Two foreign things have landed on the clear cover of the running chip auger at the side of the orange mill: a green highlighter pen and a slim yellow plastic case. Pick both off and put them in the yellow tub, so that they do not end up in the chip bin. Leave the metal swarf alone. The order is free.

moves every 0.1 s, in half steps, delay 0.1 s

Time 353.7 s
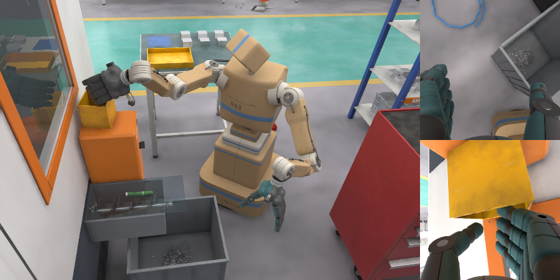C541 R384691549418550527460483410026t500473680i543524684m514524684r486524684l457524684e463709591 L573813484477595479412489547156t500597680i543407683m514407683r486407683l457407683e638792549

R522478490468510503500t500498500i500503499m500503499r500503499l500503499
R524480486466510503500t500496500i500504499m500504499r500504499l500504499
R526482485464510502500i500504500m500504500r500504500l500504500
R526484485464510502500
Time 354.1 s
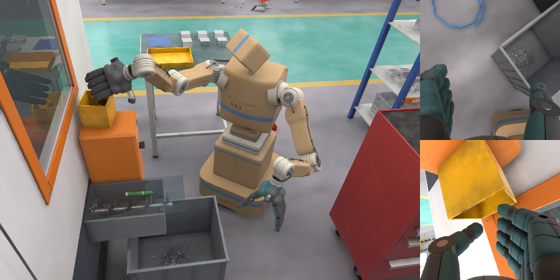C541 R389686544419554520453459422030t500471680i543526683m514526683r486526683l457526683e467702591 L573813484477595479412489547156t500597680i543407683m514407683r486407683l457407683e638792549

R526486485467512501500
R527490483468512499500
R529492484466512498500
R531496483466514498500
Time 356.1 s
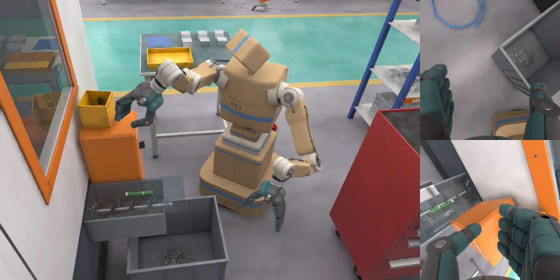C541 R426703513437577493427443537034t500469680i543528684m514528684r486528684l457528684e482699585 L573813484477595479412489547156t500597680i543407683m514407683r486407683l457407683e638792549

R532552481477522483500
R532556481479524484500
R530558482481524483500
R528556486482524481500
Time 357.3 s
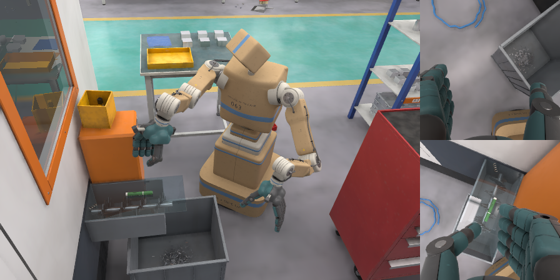C541 R442742499466593487454496589034t500469680i543528684m514528684r486528684l457528684e481716581 L573813484477595479412489547156t500597680i543407683m514407683r486407683l457407683e638792549

R498554505489526480500
R496548509491524481500
R493542510493522482500
R493532512495518487500
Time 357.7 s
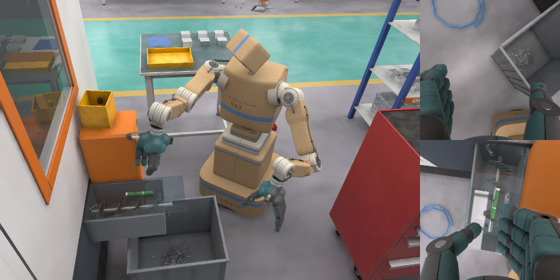C541 R441756498479597485476510597034t500469680i543528684m514528684r486528684l457528684e475723583 L573813484477595479412489547156t500597680i543407683m514407683r486407683l457407683e638792549

R494524513496514489500
R497516512497510492500
R498510510498506495500
R500504509
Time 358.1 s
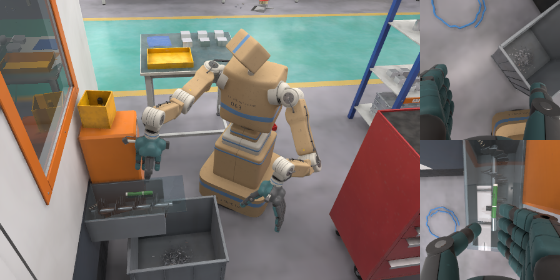C541 R440761498485598485487514598034t500469680i543528684m514528684r486528684l457528684e473725583 L573813484477595479412489547156t500597680i543407683m514407683r486407683l457407683e638792549

hold
hold
R500502509 L499500502
R500518509e502508495 L499514502e490518498
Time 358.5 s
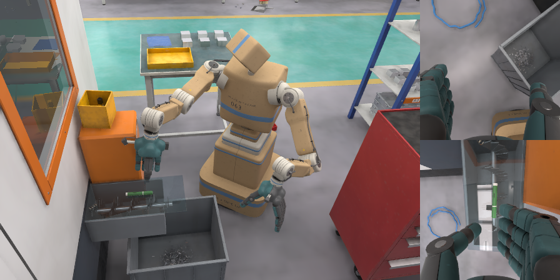C541 R440761498486598484488514598034t500469680i543528684m514528684r486528684l457528684e473725583 L573813484477595479412489547156t500597680i543407683m514407683r486407683l457407683e638792549

R500538509501502498500e495540491 L501532503e493534495
R499554506e492560488 L501548503503500499500e497546492
R500554504e492566488 L499552502e498550495
R502544505e494560489 L499542502e498546495
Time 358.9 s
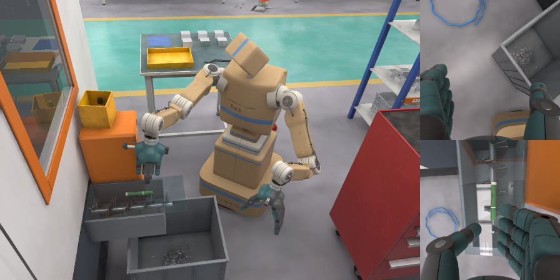C541 R439770498486598485489513598034t500469680i543528684m514528684r486528684l457528684e471736582 L573821484477595480412489547156t500597680i543407683m514407683r486407683l457407683e639798549

R502534505e494550489 L501534503e501542492
R499532506e494548489 L501532503e500540489
R500534504e494550489 L499534502e500542489
R502526505e493546486 L500524500497500501500e503536484
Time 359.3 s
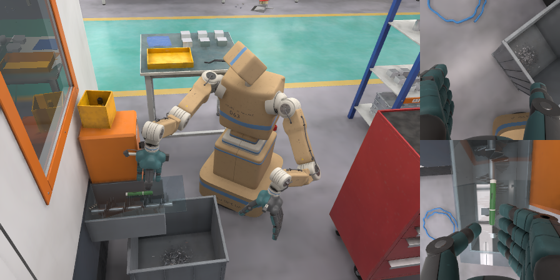C541 R439780498486598485489514598034t500469680i543528684m514528684r486528684l457528684e468751580 L573831484477595480412489547156t500597680i543407683m514407683r486407683l457407683e641807547

R502506505499498502500e496528489 Le503522484
R502492505497498501500 L499492502
hold
hold
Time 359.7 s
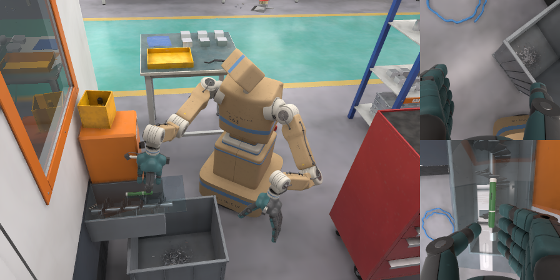C541 R440782498486598483488515598034t500469680i543528684m514528684r486528684l457528684e466759579 L573834484477595478412489547156t500597680i543407683m514407683r486407683l457407683e643811544

R498504504
hold
R500498504
hold
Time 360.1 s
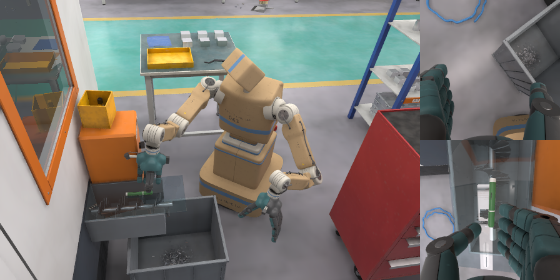C541 R439783498486598484488515598034t500469680i543528684m514528684r486528684l457528684e466759579 L573835484477595479412489547156t500597680i543407683m514407683r486407683l457407683e643812544

hold
hold
hold
hold
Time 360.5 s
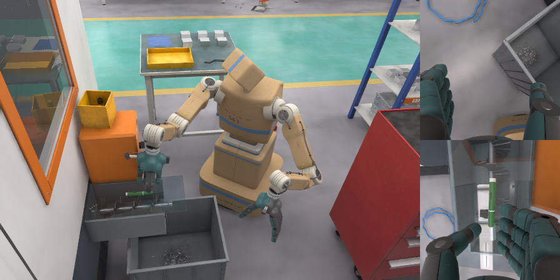C541 R439783498486598484488515598034t500469680i543528684m514528684r486528684l457528684e466760579 L573835484477595479412489547156t500597680i543407683m514407683r486407683l457407683e643812544

hold
hold
hold
hold
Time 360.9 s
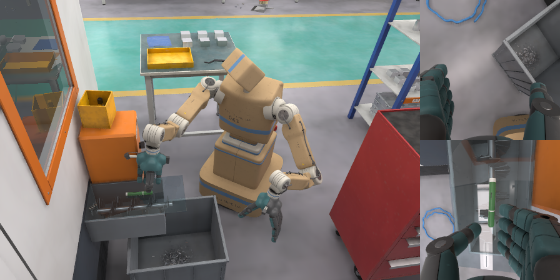C541 R439783498486598484488515598034t500469680i543528684m514528684r486528684l457528684e466760579 L573835484477595479412489547156t500597680i543407683m514407683r486407683l457407683e643812544

hold
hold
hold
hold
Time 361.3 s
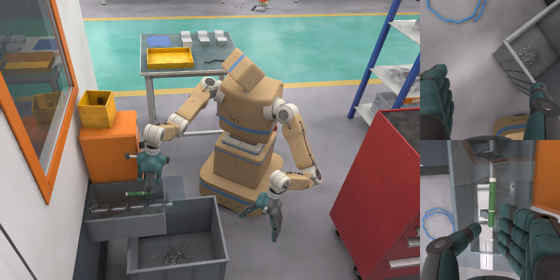C541 R439783498486598484488515598034t500469680i543528684m514528684r486528684l457528684e466760579 L573835484477595479412489547156t500597680i543407683m514407683r486407683l457407683e643812544

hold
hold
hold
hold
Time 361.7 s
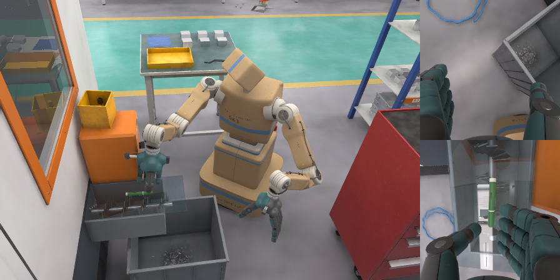C541 R439783498486598484488515598034t500469680i543528684m514528684r486528684l457528684e466760579 L573835484477595479412489547156t500597680i543407683m514407683r486407683l457407683e643812544

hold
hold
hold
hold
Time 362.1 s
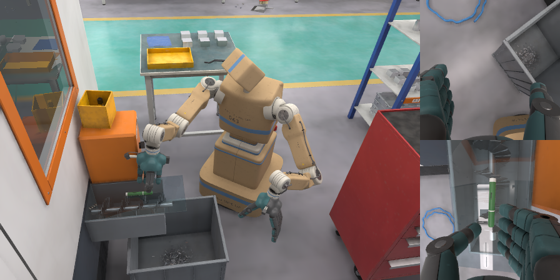C541 R439783498486598484488515598034t500469680i543528684m514528684r486528684l457528684e466760579 L573835484477595479412489547156t500597680i543407683m514407683r486407683l457407683e643812544

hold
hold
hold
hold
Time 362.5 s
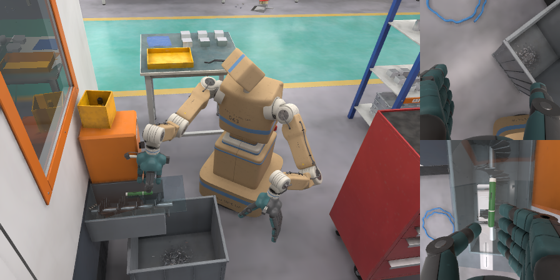C541 R439783498486598484488515598034t500469680i543528684m514528684r486528684l457528684e466760579 L573835484477595479412489547156t500597680i543407683m514407683r486407683l457407683e643812544

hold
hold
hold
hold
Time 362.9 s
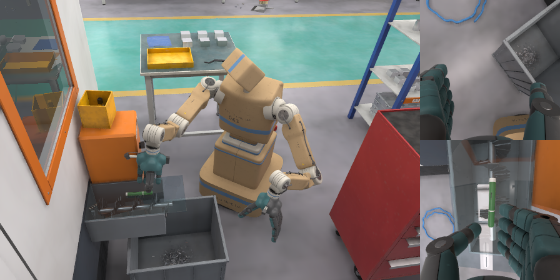C541 R439783498486598484488515598034t500469680i543528684m514528684r486528684l457528684e466760579 L573835484477595479412489547156t500597680i543407683m514407683r486407683l457407683e643812544

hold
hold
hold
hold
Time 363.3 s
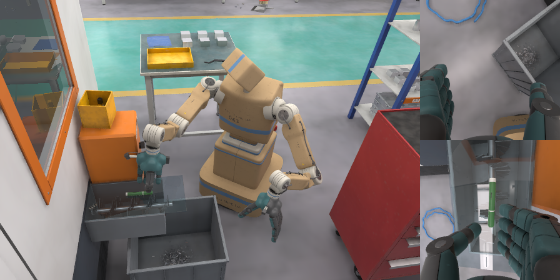C541 R439783498486598484488515598034t500469680i543528684m514528684r486528684l457528684e466760579 L573835484477595479412489547156t500597680i543407683m514407683r486407683l457407683e643812544

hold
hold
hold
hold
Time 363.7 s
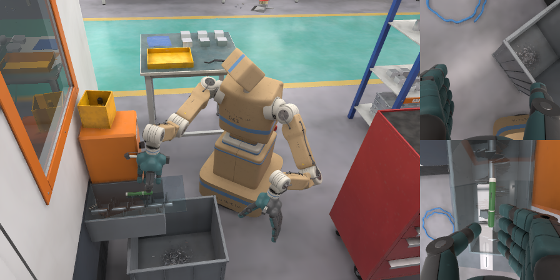C541 R439783498486598484488515598034t500469680i543528684m514528684r486528684l457528684e466760579 L573835484477595479412489547156t500597680i543407683m514407683r486407683l457407683e643812544

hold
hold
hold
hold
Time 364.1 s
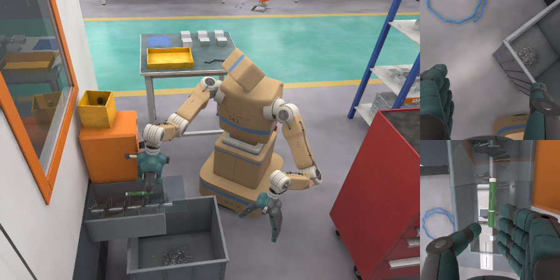C541 R439783498486598484488515598034t500469680i543528684m514528684r486528684l457528684e466760579 L573835484477595479412489547156t500597680i543407683m514407683r486407683l457407683e643812544

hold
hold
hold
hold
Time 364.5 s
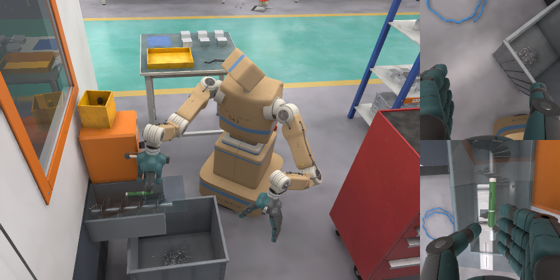C541 R439783498486598484488515598034t500469680i543528684m514528684r486528684l457528684e466760579 L573835484477595479412489547156t500597680i543407683m514407683r486407683l457407683e643812544

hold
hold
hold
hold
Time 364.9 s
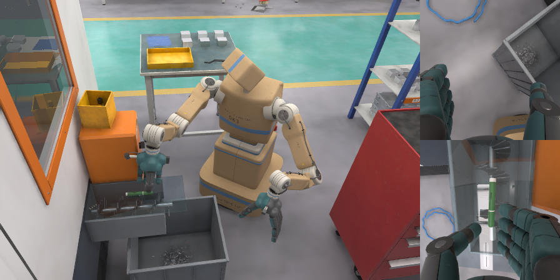C541 R439783498486598484488515598034t500469680i543528684m514528684r486528684l457528684e466760579 L573835484477595479412489547156t500597680i543407683m514407683r486407683l457407683e643812544

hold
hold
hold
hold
